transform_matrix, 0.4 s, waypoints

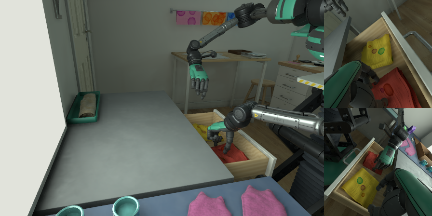R 352 -353 794, 1 0 -100, 1 100 0, 22, tips 15 22 124, 15 73 126, 7 44 74, -10 40 66, -21 39 59. L 350 -131 654, 0 2 -100, -17 98 2, 25, tips 15 -19 124, 15 -74 125, 7 -43 74, -10 -40 66, -21 -39 60. Base. Camera 731 447 1089, -22 -89 -39, -97 23 2
right matrix: -1.000 0.013 0.007 0.352 0.013 1.000 -0.003 -0.353 -0.007 -0.003 -1.000 0.794; gripper: 0.022; thumb: 0.015 0.022 0.124; index: 0.015 0.073 0.126; middle: 0.007 0.044 0.074; ring: -0.010 0.040 0.066; little: -0.021 0.039 0.059
left matrix: -0.985 -0.175 -0.004 0.350 -0.175 0.984 0.016 -0.131 0.002 0.017 -1.000 0.654; gripper: 0.025; thumb: 0.015 -0.019 0.124; index: 0.015 -0.074 0.125; middle: 0.007 -0.043 0.074; ring: -0.010 -0.040 0.066; little: -0.021 -0.039 0.060
base: 0.000 0.000 0.000

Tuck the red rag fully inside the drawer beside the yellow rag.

right matrix: -1.000 0.013 0.006 0.352 0.013 1.000 -0.003 -0.353 -0.006 -0.003 -1.000 0.794; gripper: 0.023; index: 0.016 0.073 0.126; middle: 0.006 0.044 0.075
left matrix: -0.985 -0.175 -0.005 0.350 -0.175 0.984 0.017 -0.132 0.002 0.018 -1.000 0.649; index: 0.015 -0.075 0.125; middle: 0.006 -0.043 0.075; little: -0.021 -0.039 0.059
